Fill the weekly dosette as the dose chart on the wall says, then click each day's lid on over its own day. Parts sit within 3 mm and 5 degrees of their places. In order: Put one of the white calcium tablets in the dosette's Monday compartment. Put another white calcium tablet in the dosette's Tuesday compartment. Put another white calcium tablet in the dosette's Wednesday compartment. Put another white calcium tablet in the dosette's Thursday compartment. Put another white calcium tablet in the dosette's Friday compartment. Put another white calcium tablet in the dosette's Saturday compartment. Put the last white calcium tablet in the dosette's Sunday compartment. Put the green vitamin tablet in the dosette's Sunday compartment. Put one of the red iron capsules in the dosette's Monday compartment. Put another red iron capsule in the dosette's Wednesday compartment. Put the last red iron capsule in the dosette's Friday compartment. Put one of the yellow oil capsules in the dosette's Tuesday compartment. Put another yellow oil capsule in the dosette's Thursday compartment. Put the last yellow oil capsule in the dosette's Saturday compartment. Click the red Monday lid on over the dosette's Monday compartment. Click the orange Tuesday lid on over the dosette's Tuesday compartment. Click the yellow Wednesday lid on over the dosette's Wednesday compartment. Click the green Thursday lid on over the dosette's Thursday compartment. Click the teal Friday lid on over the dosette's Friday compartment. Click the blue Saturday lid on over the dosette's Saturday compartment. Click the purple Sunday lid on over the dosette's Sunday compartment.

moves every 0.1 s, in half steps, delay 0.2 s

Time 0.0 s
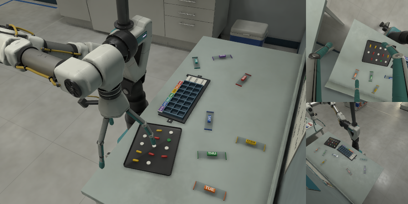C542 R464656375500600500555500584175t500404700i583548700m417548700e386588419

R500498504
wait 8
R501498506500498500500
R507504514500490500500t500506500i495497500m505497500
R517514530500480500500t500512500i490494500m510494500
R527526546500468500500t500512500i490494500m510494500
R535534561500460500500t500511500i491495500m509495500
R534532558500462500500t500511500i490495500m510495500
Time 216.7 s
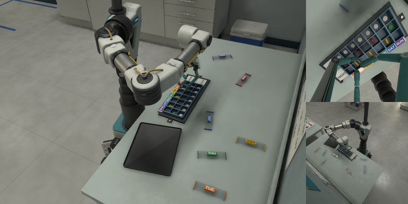C542 R529710503500600500401500516008t500500700i514508646m486508646e483645428

R499502490500426500500
R498504489500414500500
R498504489500410500500e480500490
R499504487500408500500
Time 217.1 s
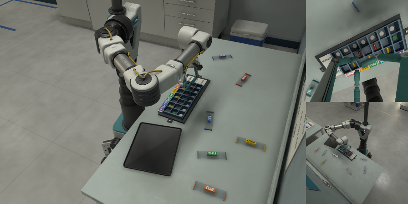C542 R529711502500600500401500486008t500500700i514508646m486508646e482645427

R499504487500408500500
R500502488500410500500
R499502490500416500500
R499502494500430500500
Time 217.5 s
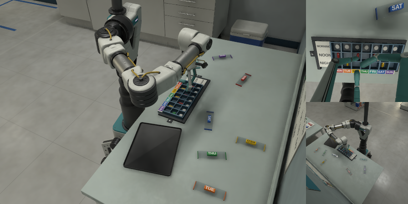C542 R529712499500600500419500441008t500500700i514508646m486508646e480645426

R499500497500444500500
R498500499498464499500
R500500500
R500512500
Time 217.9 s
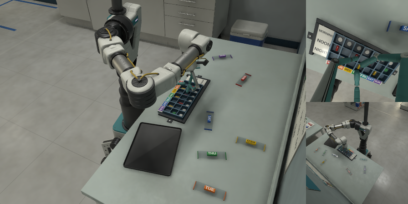C542 R529712498500600500446500416008t500500700i514508646m486508646e479646426

R500524500500498500500
R500528500
R499522502
R500512504
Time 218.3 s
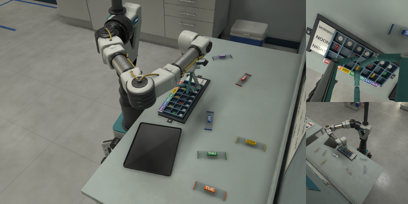C542 R529714497500600500451500413008t500500700i514508646m486508646e478647426

R500506507
R502502508
R503500509
hold
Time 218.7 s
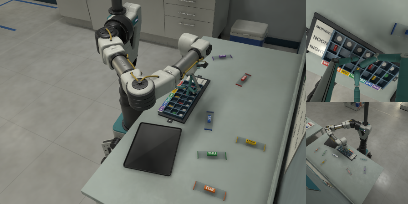C542 R529717498500600500451500413008t500500700i514508646m486508646e478648426

R501496506
R501486503
R496474502
R478466500e484480495
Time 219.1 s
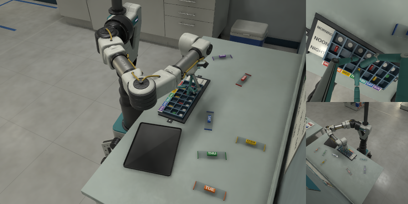C542 R530717498500600500451500413008t500500700i514508646m486508646e479648426

R457464501e468478484
R433468500
R420476498
R426484500
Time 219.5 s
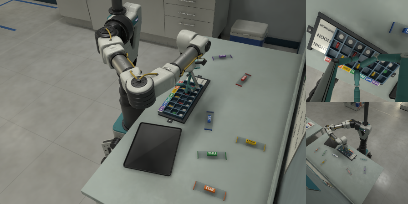C542 R526712498500600500451500413008t500500700i514508646m486508646e478646425

R443492499
R464496501
hold
hold
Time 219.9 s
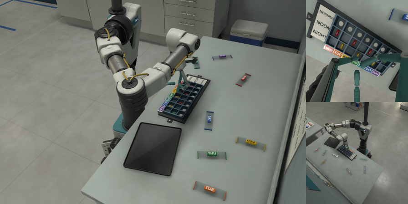C542 R516710498501600500451500413008t500500700i514508646m486508646e471645422

hold
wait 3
R499486502
R498474503
R501464503
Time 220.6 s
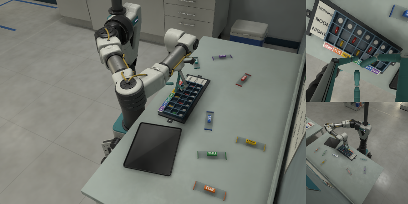C542 R514710498500600500451500413008t500500700i514508646m486508646e470645422

R500462504
R500472504
R498482503
hold
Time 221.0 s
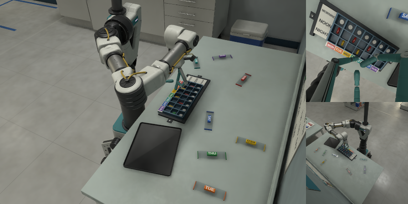C542 R514705498500600500451500413008t500500700i514508646m486508646e470643422

R499496502
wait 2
Rt500495501i502501505m499501505
Rt500474507i513508528m487507528
Rt500450508i539523548m462522548
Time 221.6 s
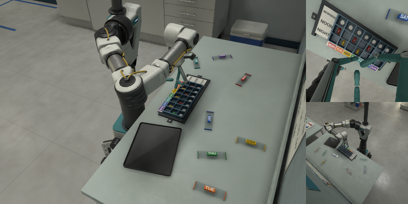C542 R514704498500600500451500413009t500500700i514508646m486508647e470642422

Rt500426500i555532543m445532543
Rt500445496i546526522m454527522
Rt500470495m477513505
Rt500482495i507504500m492505500
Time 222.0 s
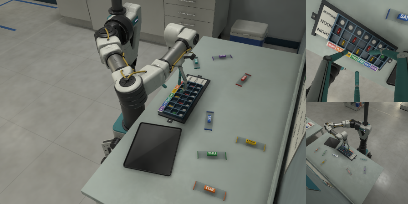C542 R514704498500600500451500413108t500444708i555532696m446531696e470642422

Ri507504499m493504499
hold
R498496503t500504499i496498499m504497499
R499492502t500511500i490495500m510494500
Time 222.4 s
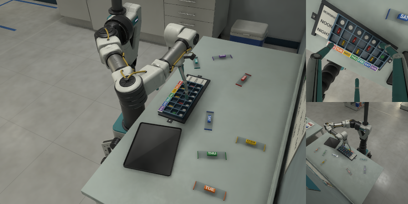C542 R514704498500600500451500413173t500406700i580546700m420546700e470642422

R501490503t500511500i491495500m509495500
Rt500511500i491495500m509495500
Rt500511500i491495500m509495500
R498496503t500511500i491495500m509495500
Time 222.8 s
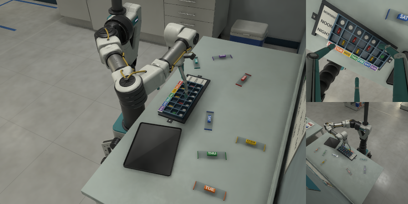C542 R514703498500600500451500413155t500416700i572542700m428542700e470642422

Rt500511500i491495500m509495500
Rt500511500i491494500m509495500
Rt500511500i491494500m509495500
Rt500511500i491494500m509495500
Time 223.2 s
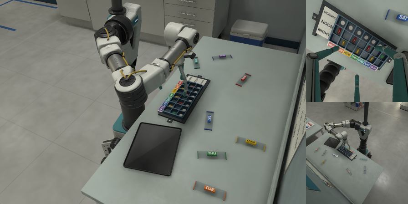C542 R514703498500600500451500413125t500431700i560535700m440535700e470642422

Rt500511500i490495500m509495500 B500500507
Rt500511500i490495500m509494500 B501500523
Rt500511500i490495500m510494500 B503501539
Rt500512500i490494500m510494500 B504501547
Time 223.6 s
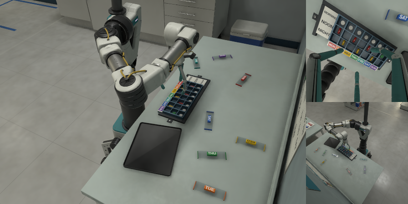C542 R514703498500600500451500413101t500445700i550528700m450529700e471642422

Rt500512500i490494500m510494500 B503501542
Rt500512500i490494500m511494500 B502500527
Rt500513500i489494500m511494500
Rt500513500i489494500m511494500
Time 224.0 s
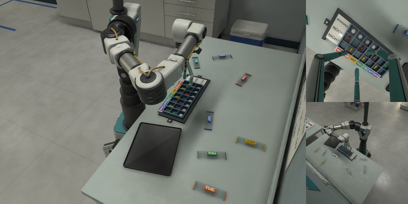C542 R523703507500600500462500407071t500460700i537521700m463521700e489642426

Rt500506500i489494500m511494500
Rt500505500i495497500m505497500
Rt500502499m501499499
Rt500507498i495497498m506497498
